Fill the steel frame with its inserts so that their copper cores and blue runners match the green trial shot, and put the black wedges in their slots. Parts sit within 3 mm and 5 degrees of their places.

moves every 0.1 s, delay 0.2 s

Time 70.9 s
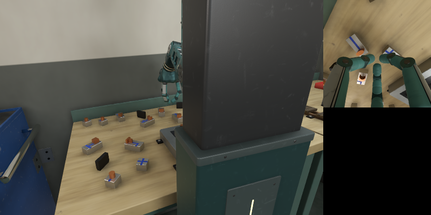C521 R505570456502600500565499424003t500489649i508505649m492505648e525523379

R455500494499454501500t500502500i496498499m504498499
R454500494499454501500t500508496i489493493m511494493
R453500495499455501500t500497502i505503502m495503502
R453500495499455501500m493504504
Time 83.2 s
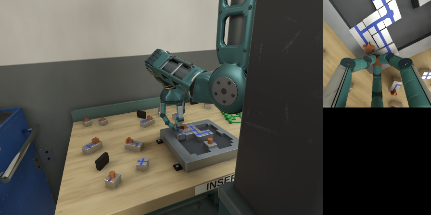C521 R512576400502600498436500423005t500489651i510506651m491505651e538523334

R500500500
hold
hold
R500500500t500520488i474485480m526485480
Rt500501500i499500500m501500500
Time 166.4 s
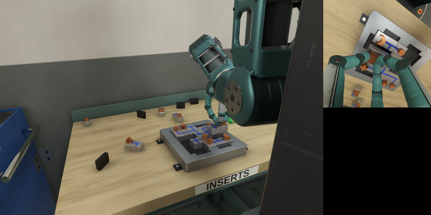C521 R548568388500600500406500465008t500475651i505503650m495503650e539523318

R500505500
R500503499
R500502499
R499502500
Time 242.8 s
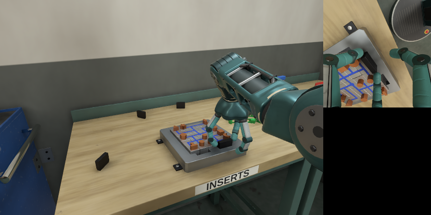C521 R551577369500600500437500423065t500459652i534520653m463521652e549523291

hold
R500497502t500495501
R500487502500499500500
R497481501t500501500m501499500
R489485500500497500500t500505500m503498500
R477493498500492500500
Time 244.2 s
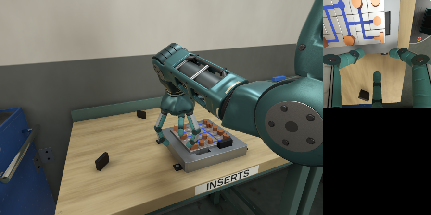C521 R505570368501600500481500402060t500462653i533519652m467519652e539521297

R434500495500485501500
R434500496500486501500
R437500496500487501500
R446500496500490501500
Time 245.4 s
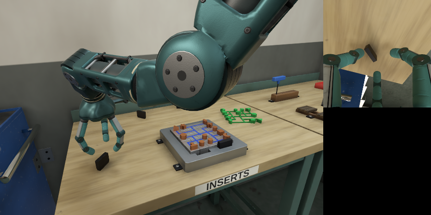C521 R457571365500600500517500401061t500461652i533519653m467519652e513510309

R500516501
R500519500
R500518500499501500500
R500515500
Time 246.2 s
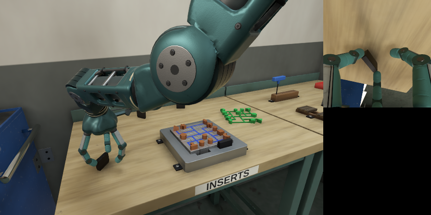C521 R457582366500600499516499401061t500461652i533519653m467519652e511508311

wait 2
Rt500505500i496497500m504498500
hold
Rt500505500i496497500m504498500
Rt500499500i496497500m499500500
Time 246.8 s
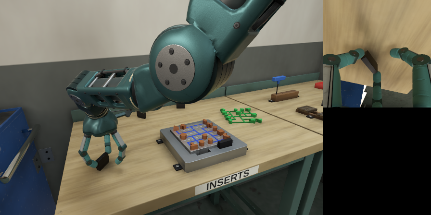C521 R457582366500600500516500401057t500464652i532518653m468519652e511508311

Rt500504499i496498499m505497499
Rt500508498i491495497m511494497
Rt500512497i488493495m516491495
hold
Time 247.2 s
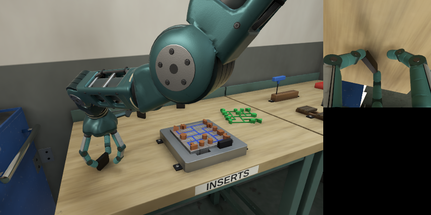C521 R457582366500600500516500401050t500465652i526515652m469518653e511508311

Rt500513496i493496497m516491494
Ri497498499
hold
hold
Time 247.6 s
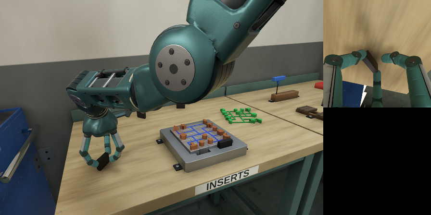C521 R457582365500600500516500401041t500466652i515509647m470517652e511508311

R500491500
R501479500
R507463500501502501500
R517452500500504500500
R536459499500509500500
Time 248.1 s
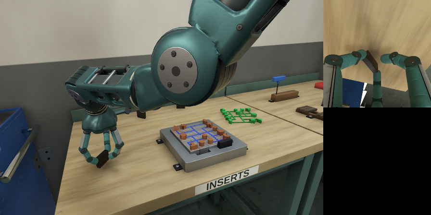C521 R457576366500600500515500401040t500466652i515509647m470517652e514510309

R553473499500514500500
R563487499499517500500
R566496500499519499500
R568500500500521499500
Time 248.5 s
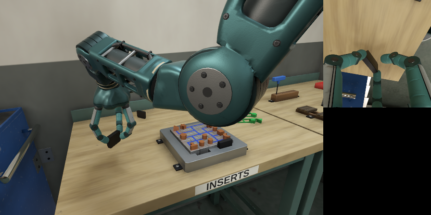C521 R475561365499600501500501400040t500466652i515509647m470517652e526517304

R567501500500522499500
R567501499500523499500
R566501499500525499500
R563503500500525499500
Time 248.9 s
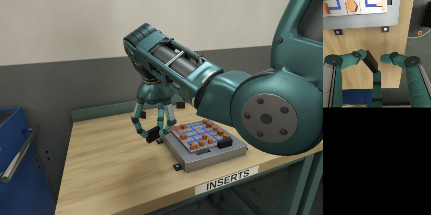C521 R504561364499600500469500405040t500466652i515509647m470517652e540521296

R557506500500523499500
R538512500500516499500
R518515500500508499500
R506510500
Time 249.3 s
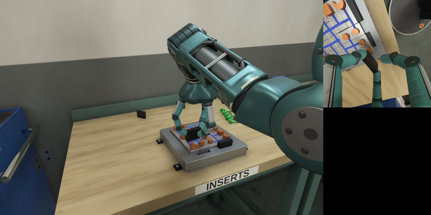C521 R529563363499600500438500421040t500466652i515509647m470517652e546523291

R501504500
hold
hold
R500504500
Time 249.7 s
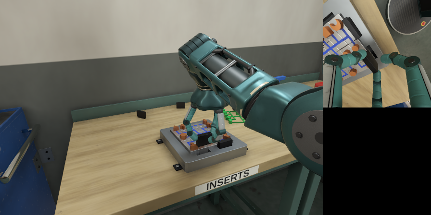C521 R532566363500600500435500424040t500466652i515509647m470517652e547523290

R500509500
R500510499
R500508499
R500506500
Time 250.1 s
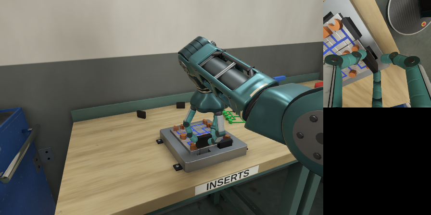C521 R532569363500600500435500424040t500466652i515509647m470517652e547523290

R500506501
R500505501
R500505501
R500506500
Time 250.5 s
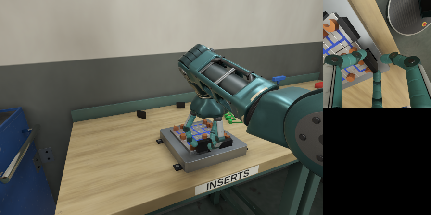C521 R532572363500600500435500424040t500466652i515509647m470517652e547523290

R500506500
R500505500
R500505500
hold
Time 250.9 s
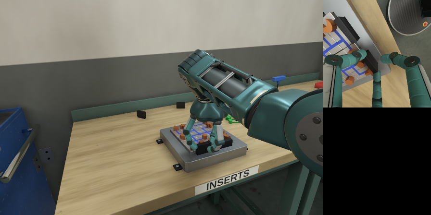C521 R532575363500600500435500424040t500466652i515509647m470517652e547523289

hold
hold
Rt500506498m508495498
Rt500501500m501500500
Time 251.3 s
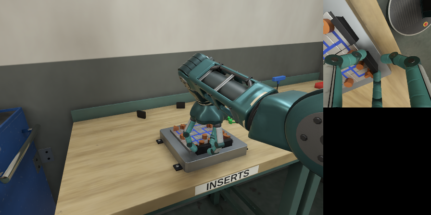C521 R532576363500600500435500424040t500466652i515509647m470517652e547523289

Rt500499500i501501500m499500500
Rt500499500i502501500m499501500
Rt500498499i503502500m498501499
Rt500498500m498501500
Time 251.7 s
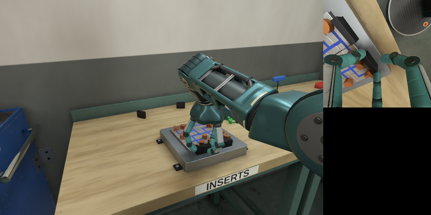C521 R532576363500600500435500424044t500464653i516509647m468518653e547523289

Rt500494500i512507503m495503500
Rt500496500i514508504m494503500
Rt500498500i514508504
Rm495503500
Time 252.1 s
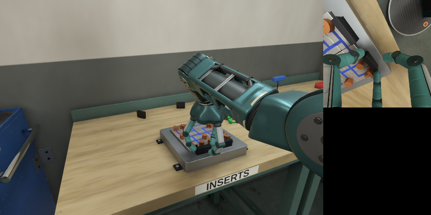C521 R532576363500600500435500424056t500460652i525514650m466520652e547523289

Rt500501500i505503501
hold
hold
R500494500
R500487500m499500500
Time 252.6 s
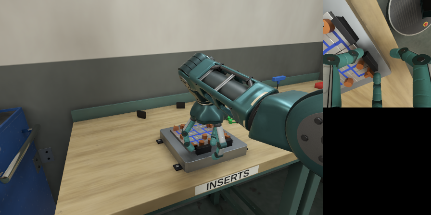C521 R532576363500600500435500424065t500460652i534519652m462522652e547523289

R500484500
R500485500m503498500
R500491500m504498500
R500497500
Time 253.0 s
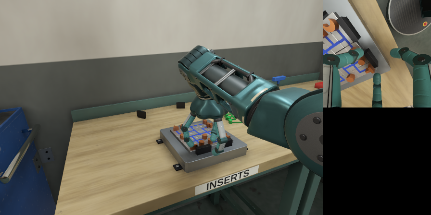C521 R532570363500600500435500424066t500460652i534520652m461522652e547523290

hold
hold
B503500500
B511500500
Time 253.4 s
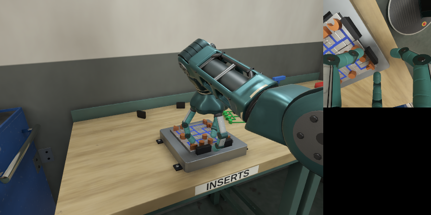C521 R532569363500600500435500424063t500460652i534520652m465520652e547523290

B522500500
B534500500
B544500499
B552500499
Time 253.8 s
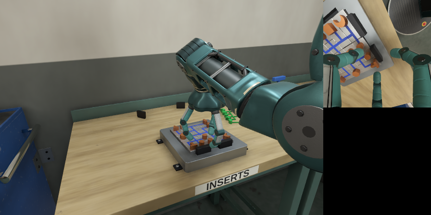C521 R530568370500600501435501424063t500460652i534520652m465520652e545523298

B559500499
B563500500
B565500499
B565500499
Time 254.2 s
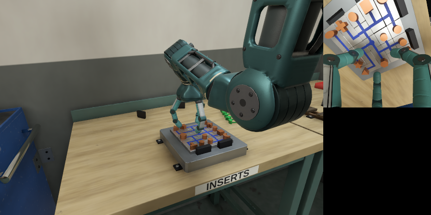C521 R523569395500600500435500424063t500460652i534520652m465520652e538523323

B563500499
B558500500
B551500500
B542500500
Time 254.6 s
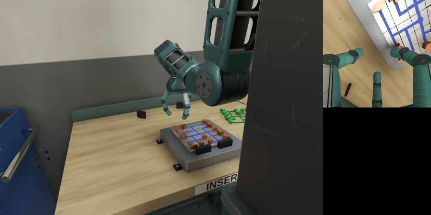C521 R516569422500600500435500424063t500460652i534520652m465520652e531523349

B532500500
B521500500
B510500500
hold
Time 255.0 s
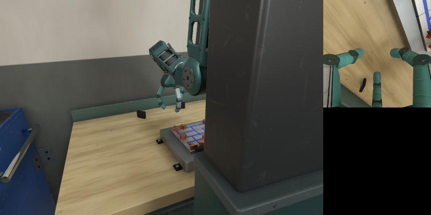C521 R512569437500600500435500424063t500460652i534520652m465520652e527523363

hold
hold
hold
hold
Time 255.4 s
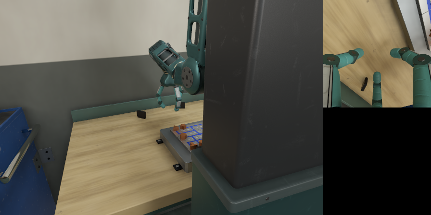C521 R512569436500600500435500424063t500460652i534520652m465520652e527523364

R502501510500503500500t500501500m501499500
R505500519500506500500t500503500i497498500m504498500
R509499534500511500500t500508498i491495498m510494497
R512500548500515500500t500500501i500500501m501500500
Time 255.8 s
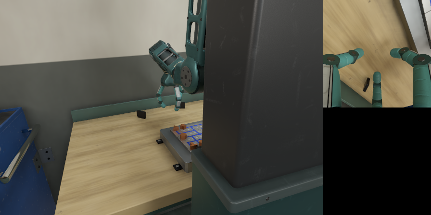C521 R513569441500600500432500427061t500461652i534519652m466520652e526522367

R514500558500516500500t500498501
R515500562500516500500t500496501
R515500559500516500500
R514500552500514499500
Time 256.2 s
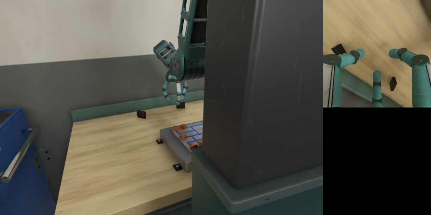C521 R519569464500600499417499445059t500462653i533519653m468519652e521515391

R510503534501509499500
R505505517501504500500
R501505505
R500501501
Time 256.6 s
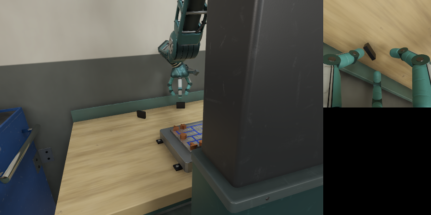C521 R524570480500600499409499458060t500461653i533519653m467519652e521505408

hold
hold
hold
hold
R500509499
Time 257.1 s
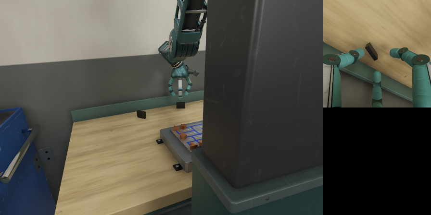C521 R525571481500600500409500458060t500461653i533519653m467519652e520504409

R501517498
R502519498
R502517498
R501515499
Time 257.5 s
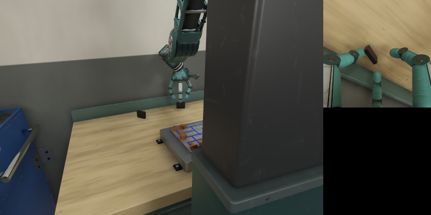C521 R525576480500600500409500458060t500461653i533519653m467519652e521504409

R500512499
R500508500
R500505500500501499500
R500502500
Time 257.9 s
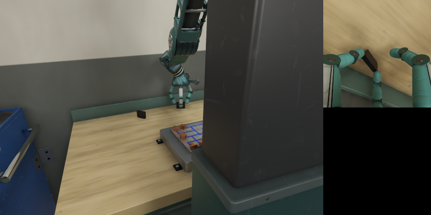C521 R525582480500600500409500458060t500461653i533519653m467519652e520503411

R499500500500500500500
hold
R500500500t500503500i497498500m502499500
Rt500505500i495497500m504498500
Rt500505500
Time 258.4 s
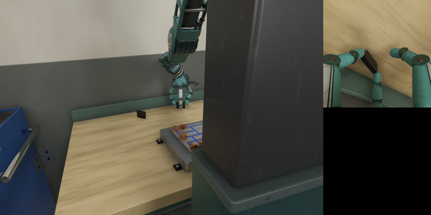C521 R525582480500600500409500458060t500461653i533519653m467519652e520502411

Rt500501500i495497500m504498500
Rt500504499i496497499m505497499
Rt500508497i491495496m510494496
Rt500513496i488493495m514492495
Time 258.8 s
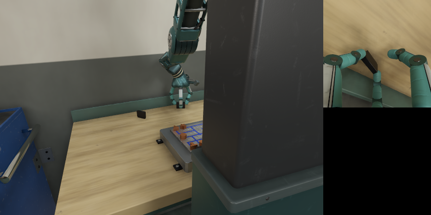C521 R525582480500600500409500458053t500464653i528516653m469518653e520502411

hold
Rt500513496m514492495
hold
hold
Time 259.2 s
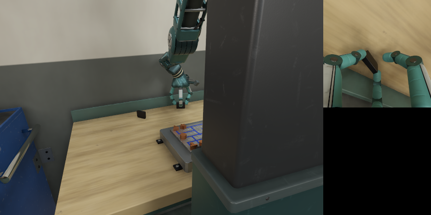C521 R525583480500600500409500458042t500466652i516509648m470517652e520502411

R500491500
R500480500500501500500
R503464501501507500500
R506453502500515500500
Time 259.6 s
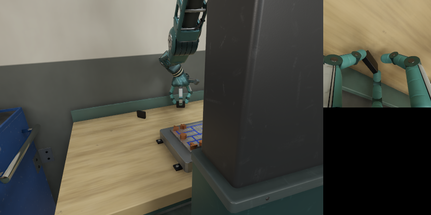C521 R525578480500600500409500459041t500466652i515509648m470517652e520504410

R511458504500527500500
R514472504500538500500
R516487503500542500500
R518495502500543500500
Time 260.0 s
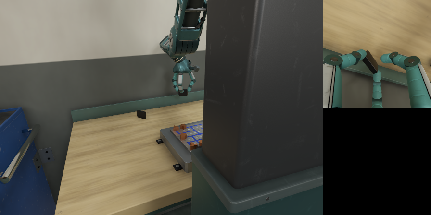C521 R529562481500600501400500496041t500466652i515509648m470517652e521499415

R518498500502543501500
R517496501506542501500
R518496504508542502500
R518496507508542503500
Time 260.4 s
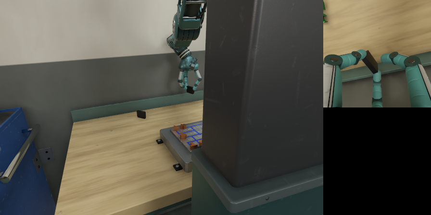C521 R537561481500600505418497557041t500466652i515509648m470517652e526490424

R519497509508542504500
R519497509508541504500
R520497509508541505500
R520497507508541507500
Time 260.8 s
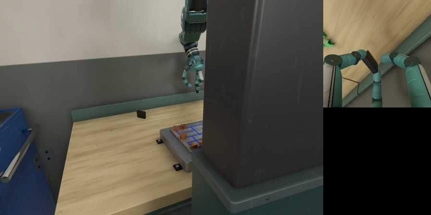C521 R545559485502599517468485593041t500466652i515509648m470517652e534485427

R520498501504542507500
R519500494499542508500
R519500492498541508500
R519500491497541508500
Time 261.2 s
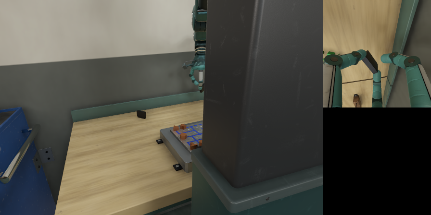C521 R554559485504598520531479593041t500466652i515509648m470517652e544484427

R517502486493541507500
R515504480490541507500
R514504477490540506500
R514503476491538504500
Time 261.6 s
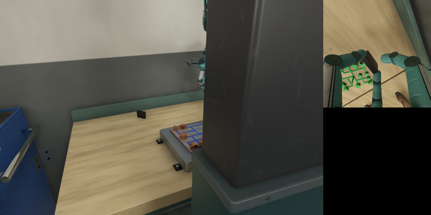C521 R561560479503600509581492558041t500466652i515509648m470517652e553486423

R511501474495535502500
R508500471499532501500
R503500464500529500500
R499499457500528500500
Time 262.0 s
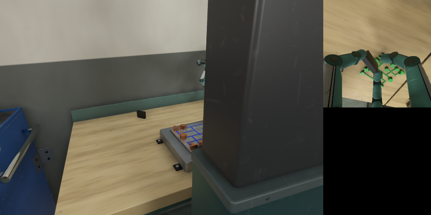C521 R565561467500600500600500508041t500466652i515509648m470517652e555500409

R496499449500526500500
R493499442500524500500
R489499438500523500500
R486499437500521500500
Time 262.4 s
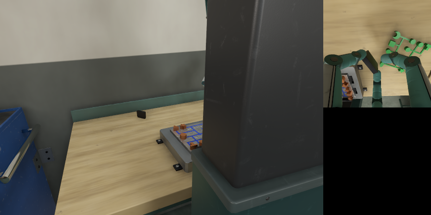C521 R563561445500600500595500469041t500466652i515509648m470517652e547517384

R484502438499518499500
R484506442499516499500
R486510451499514500500
R490512468500510500500
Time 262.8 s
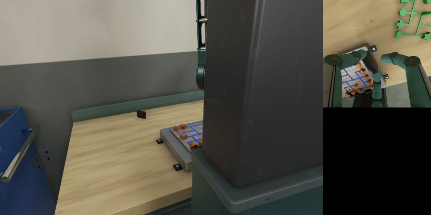C521 R556562419500600500582500443041t500466652i515509648m470517652e532523358

R495511484500505500500
R499506495
R501501500499500500500
hold
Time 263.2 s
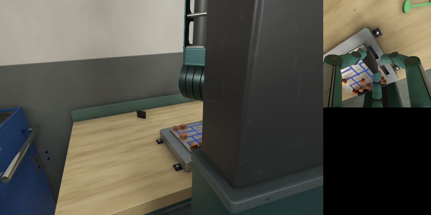C521 R552566409500600501576500435041t500466652i515509648m470517652e524523349

R500499500
hold
hold
R500500499
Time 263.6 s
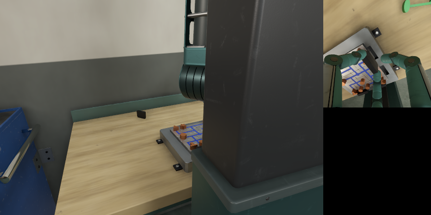C521 R553566409500600500576500435041t500466652i515509648m470517652e524523349

hold
hold
R501504499
R502508498
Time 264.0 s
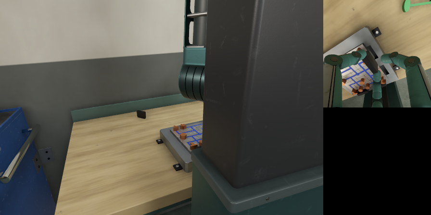C521 R553567409500600500576500436041t500466652i515509648m470517652e524523349

R502509499
R501508500
R500507500
R499506499
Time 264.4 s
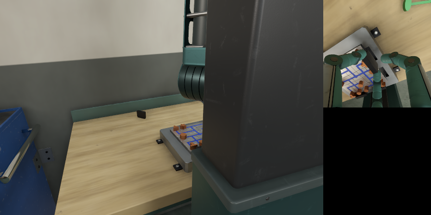C521 R553570409500600500576500436041t500466652i515509648m470517652e524523349

R499505499
R499506500
R500506500
R501506500
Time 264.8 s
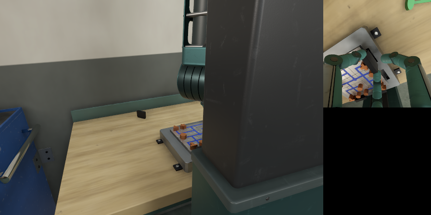C521 R553573409500600500576500436041t500466652i515509648m470517652e523523348

R501506500
R500506500
R500504500
R500503500
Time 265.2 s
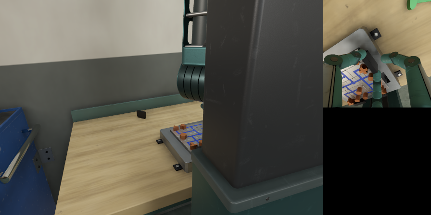C521 R553576409500600500576500436041t500466652i515509648m470517652e523523348

hold
hold
hold
R500500500t500506499m508496498
